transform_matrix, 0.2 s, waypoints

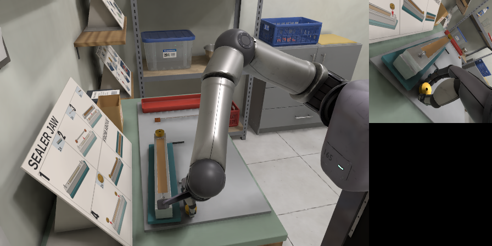R 444 -47 30, 0 0 -100, 2 -100 0, 28, tips 12 18 104, 20 58 105, 5 60 106, -9 37 47. Base. Camera 525 413 544, -13 -85 -51, -99 16 -1
matrix: 1.000 0.015 -0.004 0.444 0.015 -1.000 0.002 -0.047 -0.004 -0.002 -1.000 0.030; gripper: 0.028; thumb: 0.012 0.018 0.104; index: 0.020 0.058 0.105; middle: 0.005 0.060 0.106; ring: -0.009 0.037 0.047
base: 0.000 0.000 0.000

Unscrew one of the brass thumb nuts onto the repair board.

matrix: 0.997 -0.081 -0.004 0.445 -0.081 -0.997 0.003 -0.048 -0.005 -0.002 -1.000 0.064; gripper: 0.050; thumb: 0.012 0.004 0.104; index: 0.020 0.074 0.105; middle: 0.005 0.075 0.106; ring: -0.009 0.035 0.052
